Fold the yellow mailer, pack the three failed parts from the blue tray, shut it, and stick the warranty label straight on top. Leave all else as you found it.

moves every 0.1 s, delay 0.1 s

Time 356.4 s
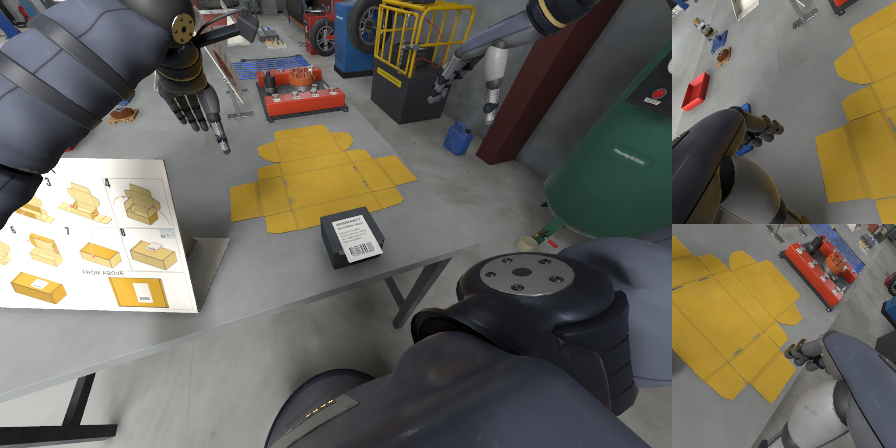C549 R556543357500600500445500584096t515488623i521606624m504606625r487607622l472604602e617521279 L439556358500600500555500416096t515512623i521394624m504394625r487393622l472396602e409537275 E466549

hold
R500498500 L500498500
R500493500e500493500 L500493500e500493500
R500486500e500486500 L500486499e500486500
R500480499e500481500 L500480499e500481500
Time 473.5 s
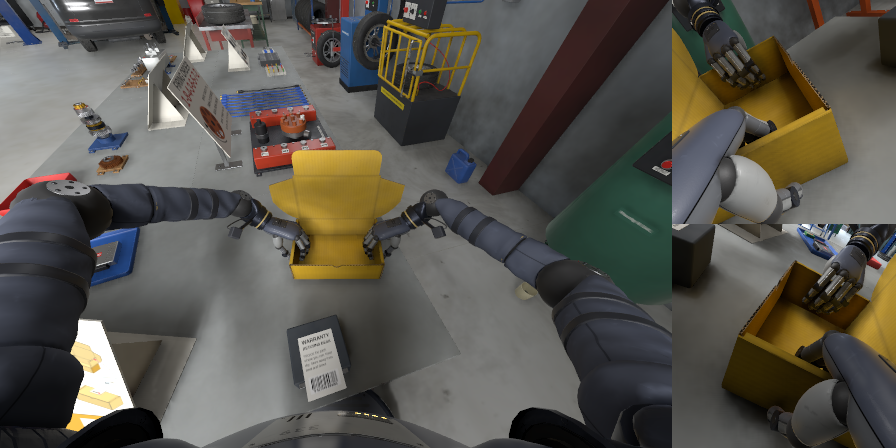C549 R532647343483595475402483501027t514527623i518569625m503569625r487569622l472573609e601591291 L468647344517596476402518501026t515473623i523432625m505432625r487432621l472427609e401560307 E500549

Rl500497500 Li499499500l500501500
Ri501500500m501500500
Ri501500500l500499500
hold
hold
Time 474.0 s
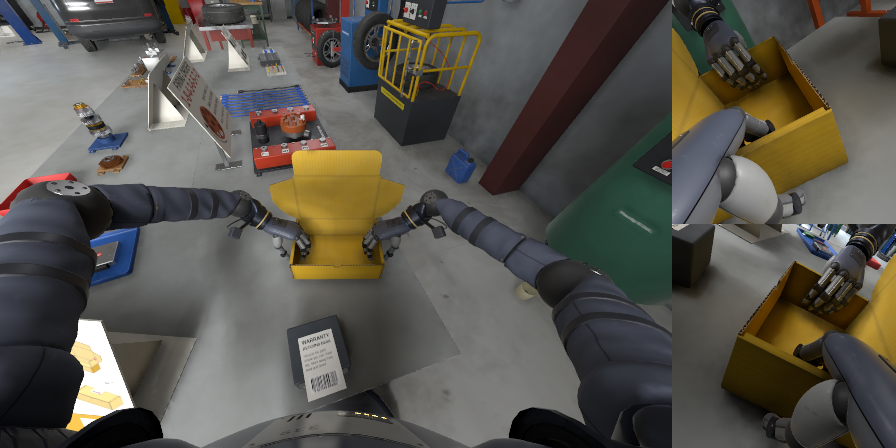C549 R532647343483595475402483501033t515523624i521570625m504571625r487571622l472573609e601591291 L468647344517595476402518501032t515477624i521430625m504430625r487430621l473427609e401560307 E500549

hold
hold
R500500499 L500500498
hold
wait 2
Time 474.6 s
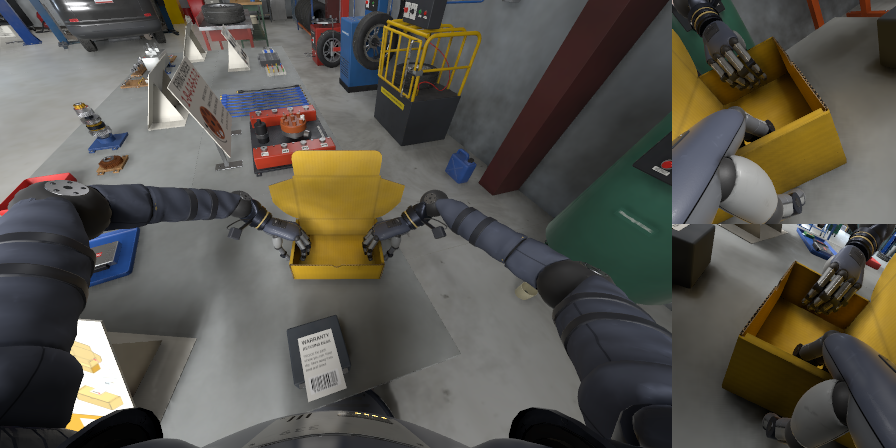C549 R532646343483595475402483501033t515523624i521570626m504571625r487571622l472573609e601591291 L468647344517595476402518501032t515477624i521430625m504430625r487430621l473427609e400560307 E500549

R500486498507501500500 L500494500503500500500
R500472498513502500500 L500488499506499500500
R502464497514502500500 L500485498507499500500
R503461497512503500500t500496500i500504500m500504500r500504500l500504500e522482489 L500485498506499500500
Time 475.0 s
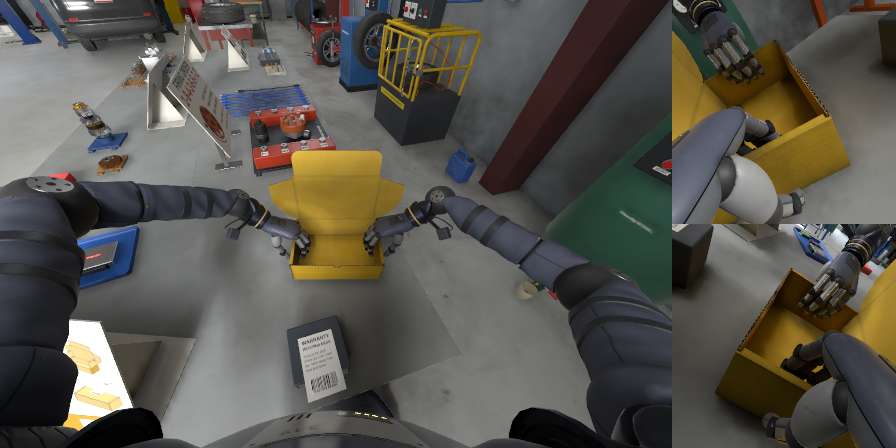C549 R532639343483598488401483501033t515523624i521570626m504571625r487571622l472573609e606589288 L468644344517597481402518501032t515477624i521430625m504430625r487430621l473427609e398557306 E500549

R506459497509504500500t500487500i500513500m500513500r500513500l500512500e521480490 L499485499506499500500
R510459496505505499500t500483500i500517500m500517500r500517500l500517500e520479490 L499485499506499500500
R515464491501510498500 L499484499505499500500
R519468486499515498500 L499483499504499500500
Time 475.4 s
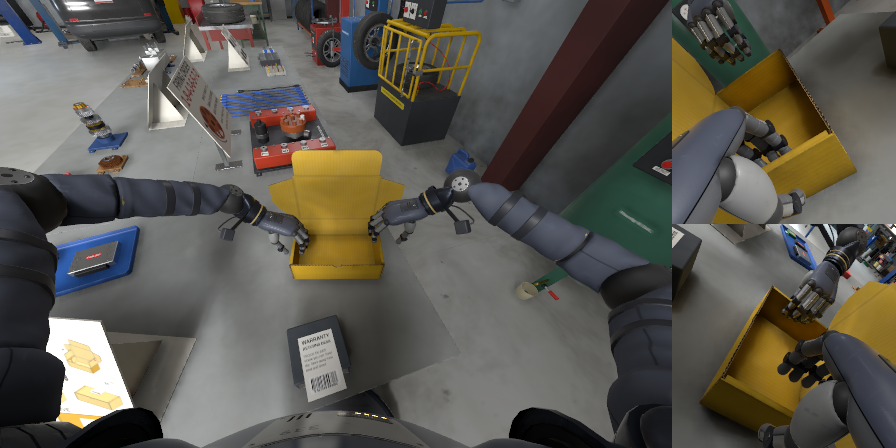C549 R535621342484599500401484506060t515510624i521584626m504584625r487585622l472588609e615581283 L468637344518598491402518501032t515477624i521430625m504430625r487430621l473427609e393551303 E500549

R520471484499517498500 L499483499505499500500
R521473484499517497500 L498483499505499500500t500505500i500495500m500496500r500495500l500495500
R521473484498517497500 L496483498503498501500t500513500i500487500m500487500r500486500l500487500
R520472485498517497500 L495483497501498501500t500518500i500483500m500483500r500484501l500483499e490491490
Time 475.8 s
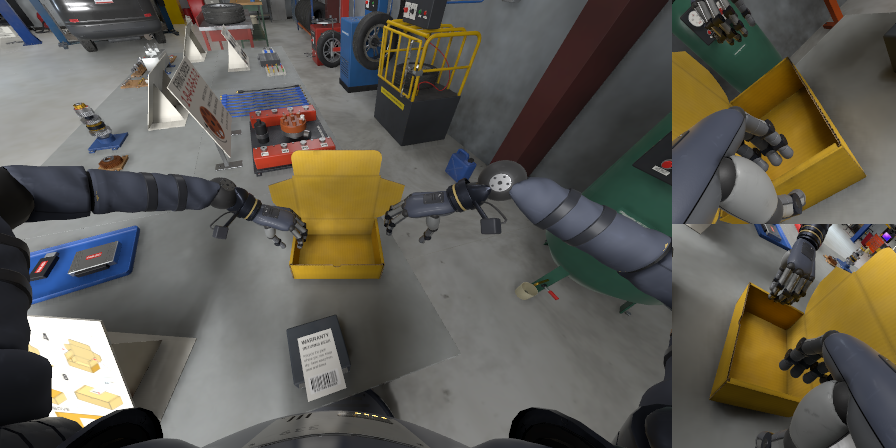C549 R544609335489599502406488531067t515506624i521588626m504588625r487589622l472591609e625572272 L467629344518598497402518500036t515479624i521427626m504427625r487427621l473425609e390546300 E500549

R520473485498517497500 L494484497501497501500r500487500e489494489
R521473484498517497500 L494484497501497502500e491491490
R521472484498517497500 L494485497501496503500e491491490
R521472485498517497500 L493487496501496503500e490494489
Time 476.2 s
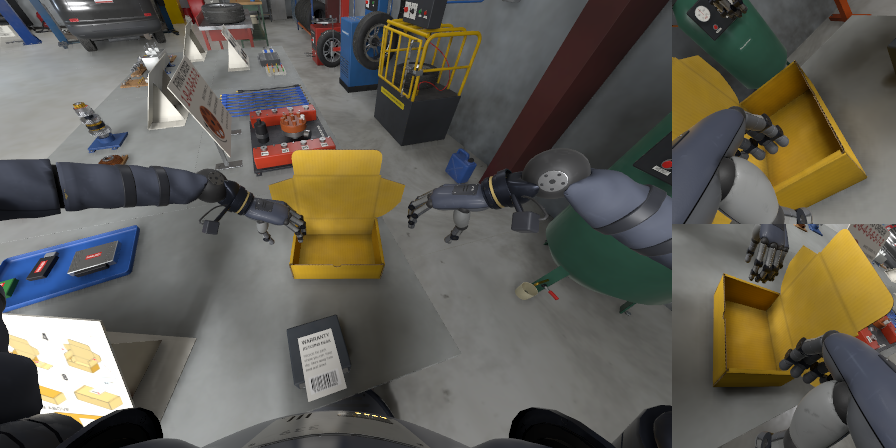C549 R553596328493600502417493555067t515506624i521588626m504588625r487589622l472590609e632563261 L464622343515599500401515496067t515495624i521412626m504412625r487412621l473410608e386541295 E500549

R521473485498517497500 L492489494500495503500e490494488
R521473485498517497500 L490490494499494503500e491492488
R521473485498517497500 L490491494499494504500e491493488
R519475486498516497500 L491491494500494504500e492495489
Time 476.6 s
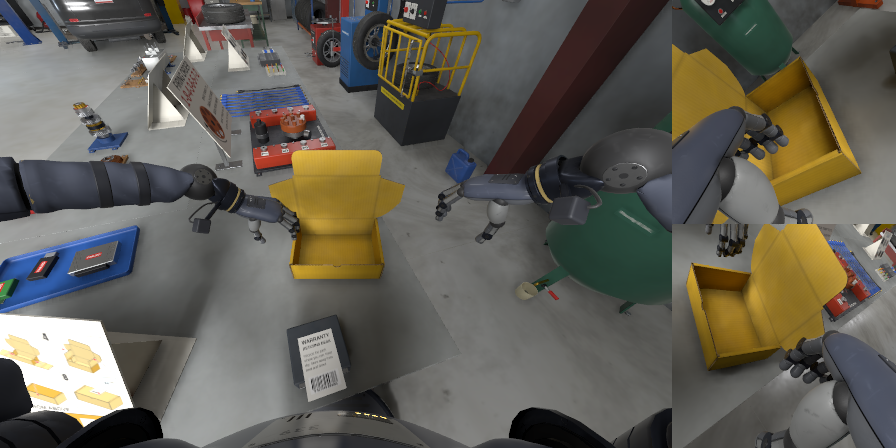C549 R563584321498600501434498575067t515506624i521588626m504588625r487589622l472590609e635556250 L460617340510599501401510488068t515495624i521412626m504412625r487412621l473410608e381539290 E500549

R512485491499510498500 L495495496500496502500e495497493
R504495497 Le499498498
hold
hold
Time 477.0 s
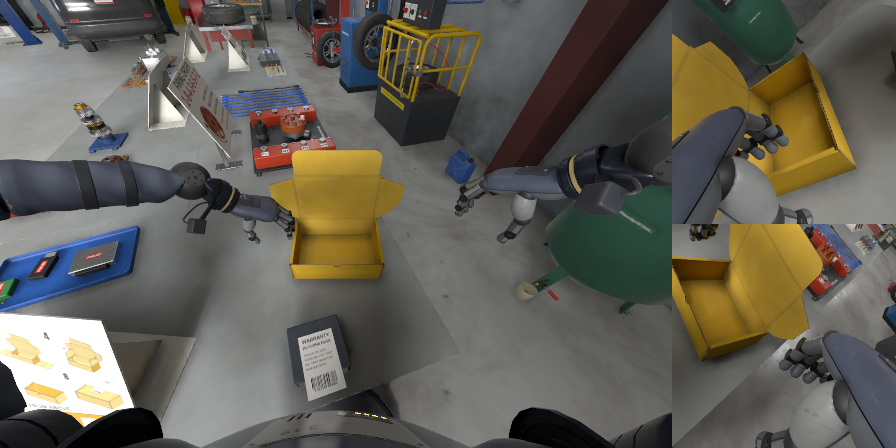C549 R567579318500600500443500582067t515506624i521588626m504588625r487589622l472590609e636553245 L458616339508600501402508483068t515495624i521412626m504412625r487412621l473410608e379537287 E500549

R500500500500500500500
hold
L500499499
L500499499
